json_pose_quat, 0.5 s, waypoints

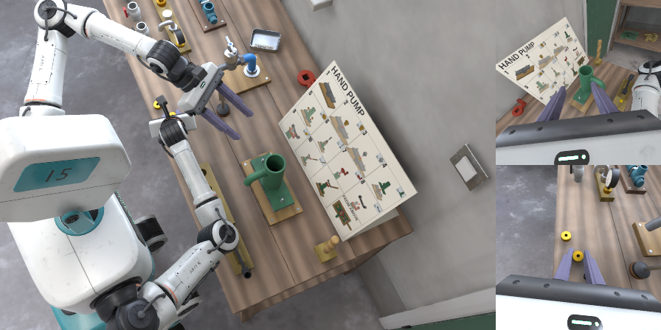R 392 307 25, 20 61 -77, 95 -31 0, 27. L 497 62 271, 40 -66 -64, -85 -53 0, 63. Base. Camera 212 -410 1375, 20 31 -93, 85 -53 1
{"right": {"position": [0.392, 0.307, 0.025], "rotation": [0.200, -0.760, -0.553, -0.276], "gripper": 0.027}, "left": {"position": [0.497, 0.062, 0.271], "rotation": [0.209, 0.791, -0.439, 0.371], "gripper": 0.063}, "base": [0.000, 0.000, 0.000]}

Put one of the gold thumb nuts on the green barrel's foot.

{"right": {"position": [0.344, 0.231, 0.093], "rotation": [0.201, -0.759, -0.554, -0.277], "gripper": 0.017}, "left": {"position": [0.470, 0.203, 0.294], "rotation": [0.209, 0.792, -0.440, 0.368], "gripper": 0.056}}
